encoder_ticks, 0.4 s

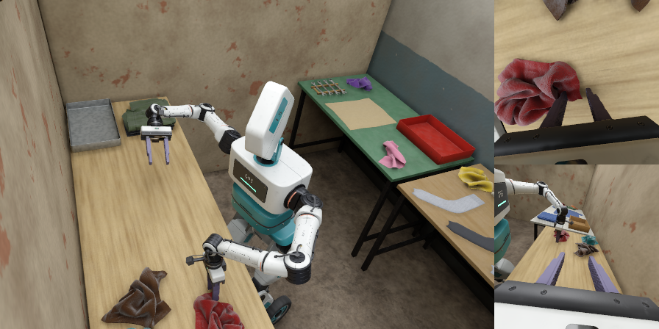R joints 117 109 -98 112 -31 72 -69, 366 -327 1074, 41 85 -33, 91 -39 14, 59. L joints 101 37 -109 107 90 -82 50, 444 186 817, 5 13 -99, -33 -93 -14, 47. Torso joints 278. Base. Camera 939 748 2134, -54 -53 -66, -76 64 11
3377,3291,931,3320,1696,2862,1260,59,3199,2471,805,3268,3068,1119,2613,47,278,0,0,2048

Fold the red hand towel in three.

3377,3290,931,3319,1696,2862,1261,60,3196,2471,803,3268,3065,1122,2614,39,277,0,0,2048
